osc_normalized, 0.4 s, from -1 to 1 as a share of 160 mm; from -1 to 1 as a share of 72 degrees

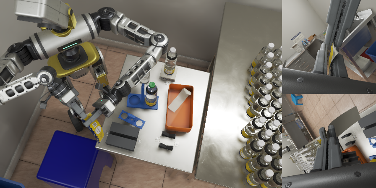R 484 -83 377, 72 26 -64, -61 -22 -77, 2. L 511 -84 356, 34 -94 0, -60 -22 -77, 7. Base. Camera 932 -62 1393, -38 20 -90, 47 88 0

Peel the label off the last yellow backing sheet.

[0.000, 0.000, 0.000, 0.000, 0.000, 0.000, 1.00, -0.001, 0.005, -0.004, 0.000, 0.000, 0.000, 0.99, 0.000, 0.000, 0.000]
